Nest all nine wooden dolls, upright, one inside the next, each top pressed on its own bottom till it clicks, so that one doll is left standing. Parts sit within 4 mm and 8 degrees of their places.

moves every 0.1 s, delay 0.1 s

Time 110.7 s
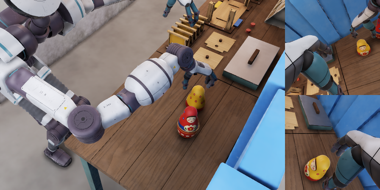C550 R568742468499600500598501518088t521504654i534612655m509611655e453707389 L548699534500600500413500550119t521513652i530370654m506370654e496715631

R509505508
R503502502
hold
hold
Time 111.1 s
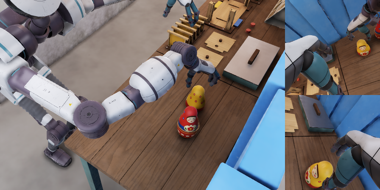C550 R571743471500600500598500518088t521504654i534612655m509611655e457708395 L548698533500600500413500550119t521513652i530370654m506370654e496715632

R500513500i500499500m500498500
R500527500t500504500i500496500m500495500
R500541500e497520500
R501544500i500496500m500495500e496520500
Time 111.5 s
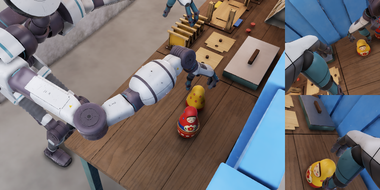C550 R571750471500600500598500518083t521506654i534610655m509608655e457712395 L548698534500600500413500550119t521513652i530370654m506370654e496715632

R500534500t500503500i500496500m500495500
R500518500t500503500i500496500m500495500
R500505500t500503500i500496500m500494500
Rt500503500i500495500m500494500
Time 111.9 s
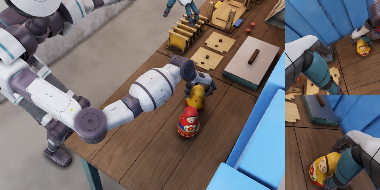C550 R571762471500600500598500518074t521509654i534605655m509602655e455718395 L548699533500600500413500550119t521513652i530370654m506370654e496715632

R500500500t500503500i500495500m500494500
Rt500503500i500495500m500494500
Rt500499500i500495500m500499499
Ri500495500
